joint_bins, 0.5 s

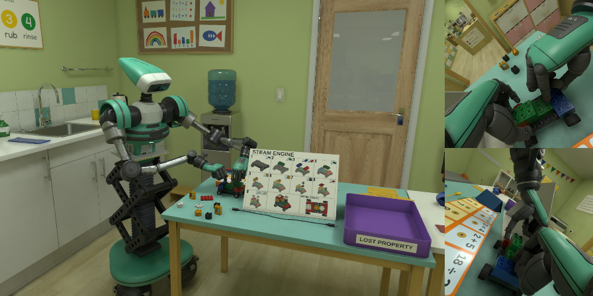R joints 40 7 -68 96 -23 -62 68, 507 149 64, 44 21 -88, 86 19 47, 0, tips 21 44 80, 17 51 126, 6 44 74, -10 40 66, -22 39 60. L joints 55 31 -36 71 79 -81 -56, 571 168 70, -7 -2 -100, -25 97 0, 32, tips 15 -14 125, 15 -79 125, 6 -43 75, -10 -41 66, -21 -39 59. Torso joints 220. Base. Camera 1620 -1143 655, -64 73 -23, 75 66 1

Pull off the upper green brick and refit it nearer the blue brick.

127 128 128 126 126 131 130 0 128 128 128 128 128 127 128 128 128 128 128 128 128 128 128 128 128 128 127 128 128 128 85 128 128 128 128 128 128 128 128 128 128 128 128 128 128 128 128 128 128 128
